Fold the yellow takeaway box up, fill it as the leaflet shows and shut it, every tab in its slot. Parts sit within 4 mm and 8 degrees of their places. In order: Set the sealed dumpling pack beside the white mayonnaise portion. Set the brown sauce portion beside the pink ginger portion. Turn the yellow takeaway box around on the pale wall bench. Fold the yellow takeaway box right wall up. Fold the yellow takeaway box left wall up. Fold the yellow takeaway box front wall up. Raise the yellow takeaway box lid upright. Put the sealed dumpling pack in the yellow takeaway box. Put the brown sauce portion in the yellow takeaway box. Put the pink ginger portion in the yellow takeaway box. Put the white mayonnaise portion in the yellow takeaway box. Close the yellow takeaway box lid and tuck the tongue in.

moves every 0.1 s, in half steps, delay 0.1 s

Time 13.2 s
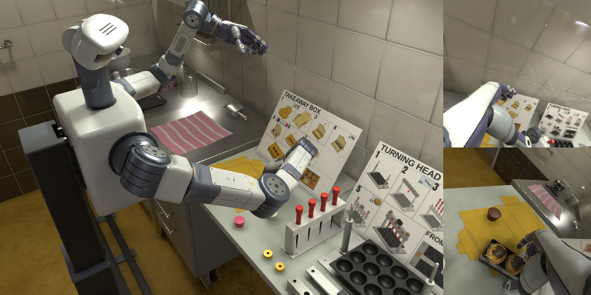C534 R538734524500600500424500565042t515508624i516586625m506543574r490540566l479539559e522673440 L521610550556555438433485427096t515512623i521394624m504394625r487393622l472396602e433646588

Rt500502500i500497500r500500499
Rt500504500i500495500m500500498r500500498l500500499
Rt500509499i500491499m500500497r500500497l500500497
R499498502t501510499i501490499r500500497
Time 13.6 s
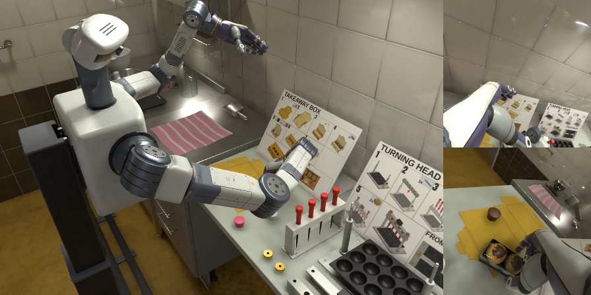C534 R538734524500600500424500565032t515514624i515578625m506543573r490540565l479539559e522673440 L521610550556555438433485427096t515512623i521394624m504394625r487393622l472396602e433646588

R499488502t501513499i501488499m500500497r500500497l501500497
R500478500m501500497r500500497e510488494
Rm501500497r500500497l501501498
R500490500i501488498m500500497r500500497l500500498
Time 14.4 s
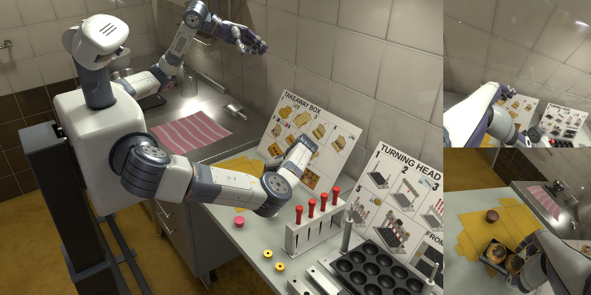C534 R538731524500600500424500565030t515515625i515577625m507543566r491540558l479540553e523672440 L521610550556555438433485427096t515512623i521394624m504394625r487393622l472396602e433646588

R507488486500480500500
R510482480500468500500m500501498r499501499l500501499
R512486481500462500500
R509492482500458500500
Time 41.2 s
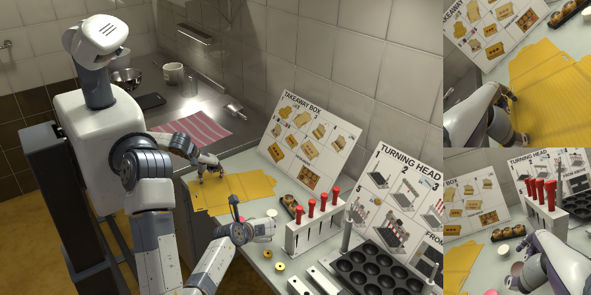C534 R520728473498562579600500502034t514513625i515580625m507544574r490540566l479539560e462691359 L476739545500600500407500462046t513495625i515412625m506456573r490459564l478461558e377696569

L498480499500502500500
L500484500t501505500i500494501m500500501r500500502l501500501
Lt501506500i500493501
Lt501506499r500501501
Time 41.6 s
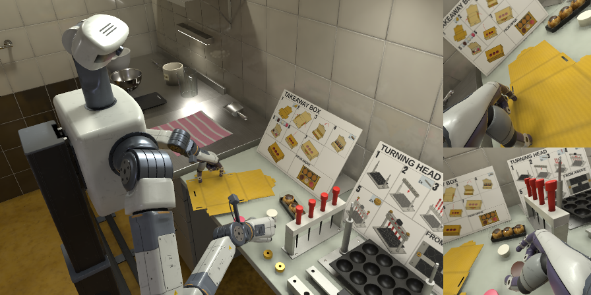C534 R520728473498562579600500502034t514513625i515580625m507544574r490540566l479539560e462691359 L476737545500600500407500463054t515500625i515406625m506456574r490459566l479461559e377695570

L500500500t500504499
hold
hold
Lt500498500
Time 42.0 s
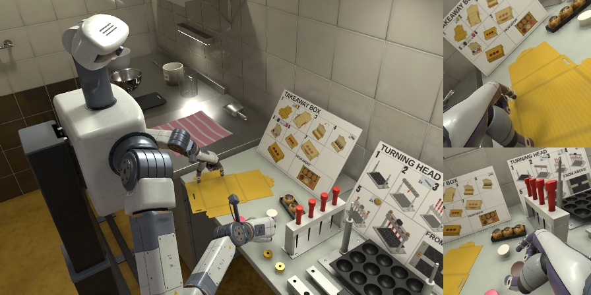C534 R520728473498562579600500502034t514513625i515580625m507544574r490540566l479539560e462691359 L476737545500600500407500463058t515503624i515404626m506456574r490460566l479461559e377695570

Ri500501500
Rt501495501i500507501
Rt501486501i500516501
Rt500479499i500518499
Rt500481497i500517497
hold
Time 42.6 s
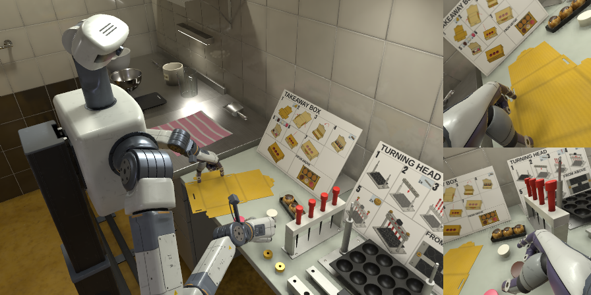C534 R520728473498562579600500502059t515496625i515598626m507544574r490540566l479539560e462691359 L476737545500600500407500463056t515502624i515404626m506456574r490460566l479461559e377695570

Rt500494499
hold
hold
hold
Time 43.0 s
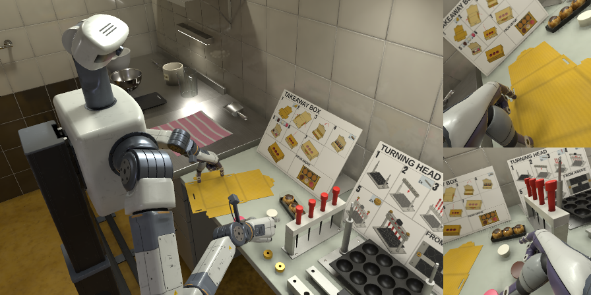C534 R520728473498562579600500502072t515488623i515605624m507544574r490540566l479539560e462691359 L476737545500600500407500463056t515502624i515404626m506456574r490460566l479461559e377695570

hold
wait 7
R482500522485496499500t500510502i500490502 L502482519501500485500
R464498545471492499500e541524534 L503462538502500470500
R448496563462490499500t500508501e545542558 L505450552504500462500
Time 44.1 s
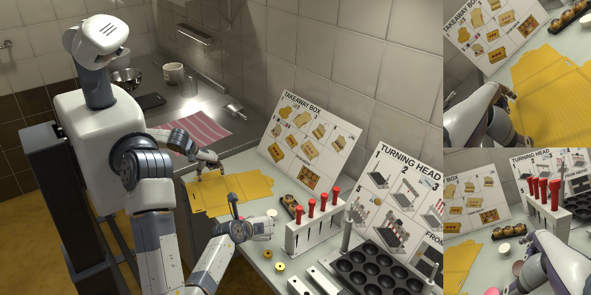C534 R517729476497568573600500504061t515495625i515598625m507544574r490540566l479539560e466693362 L477733548509600501407509463056t515502624i515404626m506456574r490460566l479461559e373692572

R442496567461490498500t500504501i500495501e535554578 L505446556503500459500
R439496568459490497500t501513501i501486501m500500498r500500498l500500498e523562597 L507442557503500459500
R439496568459490497500t500503501i500496501m499500500r501500500l500500499e516564611 L507440557503498459500
R441496569462490496500t500511501i500490501m500500498r500500498l500500498e510560622 L510442556503498459500
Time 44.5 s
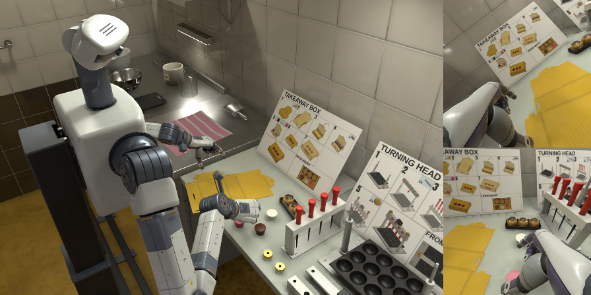C534 R505729488494585552599500511045t515505626i515587627m506544573r490540565l479539559e470704379 L479722559535594503413534463056t515502624i515404626m506456574r490460566l479461559e362684575

R441496569462490496500t500494499i500509499m500500502r500500501l500500501e506554631 L509446558503496459500
R444498566460490495500e504542630 L508450555503496459500
R446500562461490494500t500492498e502530629 L508452551503494459500
R449502557461490494500i500503499e503520623 L508458547503494459500
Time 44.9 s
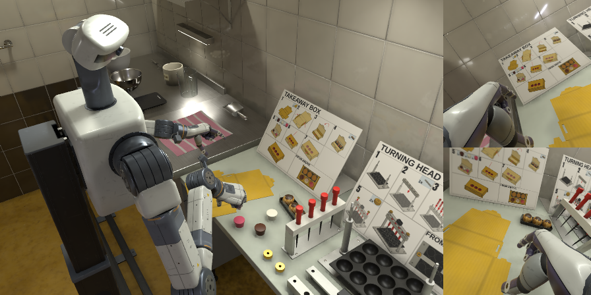C534 R496728499495595531599500516053t515501625i515594626m506544574r490540566l479539559e471712398 L482712569557582505425554463056t515502624i515404626m506456574r490460566l479461559e355682573

R454504551461490494500 L505466543502492461500
R460510547463490493500 L505476538504492462500
R467516539468492493500 L503488533504492466500
R478514525479494496500 L503496521502494479500
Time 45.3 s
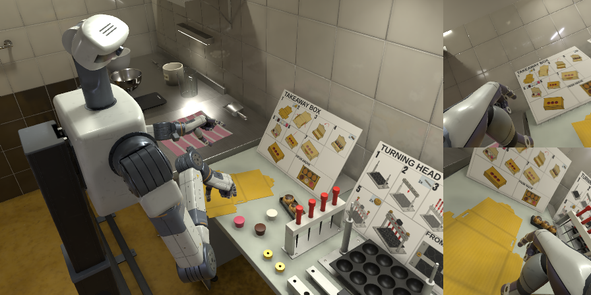C534 R487730508499600506597500523056t515498624i515595625m506544575r490540566l479539559e471715420 L484705577576565510443572461056t515502624i515404626m506456574r490460566l479461559e351692559

L500500509
L502500501499500497500
L501500498
hold
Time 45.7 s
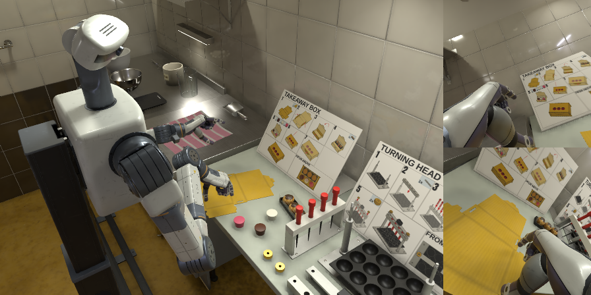C534 R485731510499600500597501525056t515498624i515595625m506544575r490540566l479539559e471714427 L484705579580559511449576460056t515502624i515404626m506456574r490460566l479461559e352699550

hold
R498526499
R498550499
R498552499
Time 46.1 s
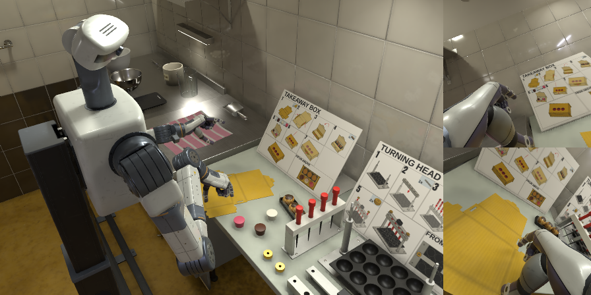C534 R485736510499600500597501525056t515498624i515595625m506544575r490540566l479539559e470715425 L484705579580559511449576460056t515502624i515404626m506456574r490460566l479461559e352699550

R500532500 L500500500
R500514500
hold
R501506498
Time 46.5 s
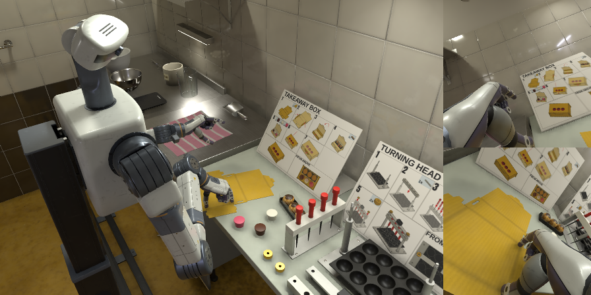C534 R485739510500600500597500525056t515498624i515596625m506544575r490540566l479539559e469715424 L484705579580559511449576460056t515502624i515404626m506456574r490460566l479461559e352699550

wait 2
R514506498499492502500
R527506496499482502500e534492481
R531506496497478501500
R530506495497480501500
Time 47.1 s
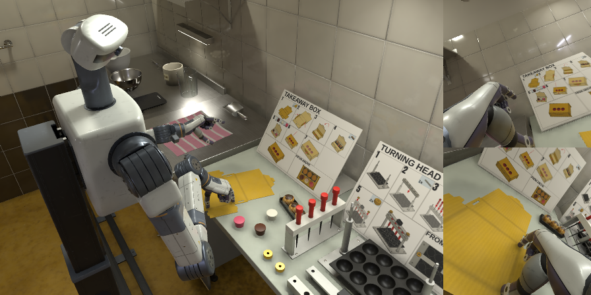C534 R487739510500600501596500530056t515498624i515594625m506544575r490540566l479539559e471715422 L484705579580559511449576460056t515502624i515404626m506456574r490460566l479461559e352699550

R517502497
R507498499499498502500
R500488500
R500478500
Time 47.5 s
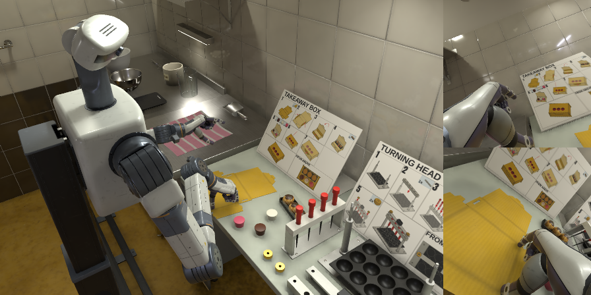C534 R490739509500600500593500537056t515498624i515595625m506544575r490540566l479539559e475714420 L484705579580559511449576460056t515502624i515404626m506456574r490460566l479461559e352699550

R500480500
R500490500
hold
hold
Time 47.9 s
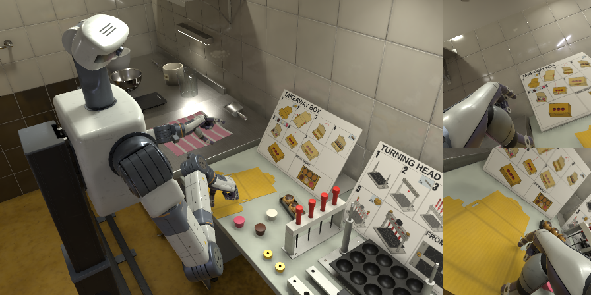C534 R490736509500600500593500537056t515498624i515595625m506544575r490540566l479539559e476713420 L484705579580559511449576460056t515502624i515404626m506456574r490460566l479461559e352699550

R499498497501486498500t500505500i500494499 L502510483502510510500t500495500i500504500
R497496492502470496500t500510496i500487489 L504520466501522521500t500494499
R496496489502458496500t500513488i500487486 L506526458502528528500i500504499
R495496488504456497500t500513483i501489484e541480449 L506528458501528530500t500497500i499500500
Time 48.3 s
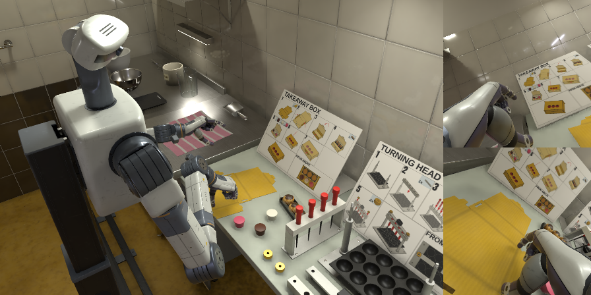C534 R490736508501600500588499548043t515506622i515584620m506544575r490540566l479539559e479712415 L484708575575566505439572465050t515497624i515408626m506456574r490460566l479461559e351690562

R497494487503456499500t501509486i501497492 L505528455503528530500t500492500i500506500m500500499r500500499l500500499
R496492485503458499500i500497496 L505528455503528530500t497500500i500502499m500500501r500499500l500500501
R496490487504458497500t499504499i500497499m500500499l500500499 L505530455504526531500t498501500m500500501l500500501
R496490487504458497500t500501500i500501500l500499500 L502530456505526530500t499504500m500500501r500500501l500500501
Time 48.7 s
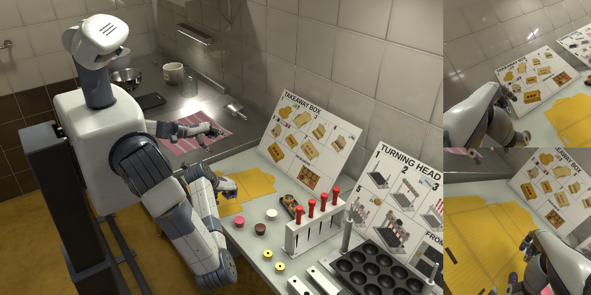C534 R489735506502600502572497569029t516517607i516578608m506544575r490540566l479539559e486709408 L485713567562578494423560478042t515492623i515413625m506456574r490460565l479461559e355678577

R497490487503458499500i500499500m499500500 L502530456507526530500
R497490487503458499500i500501500m500500501 L503530454507528530500t501501500
R497490487504458500500 L506530454509528531500
R496492487504456500500 L505530451509526531500t501500500
